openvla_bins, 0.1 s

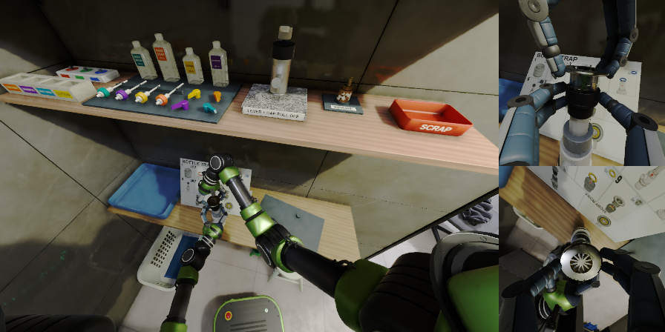R -168 160 781, -1 66 76, 85 -39 35, 54, tips 0 -37 145, 12 34 147, -12 35 146. L -169 197 807, -7 -78 63, 100 -5 4, 42, tips 0 31 145, 12 -30 146, -12 -26 146. Base. Camera 934, 0 -68 -73

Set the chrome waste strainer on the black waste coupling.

128 128 128 128 135 136 80 128 128 128 128 128 128 128 128 128 128 128 129 128 128 128 52 128 128 128 128 128 128 128 128 128 128 128 128
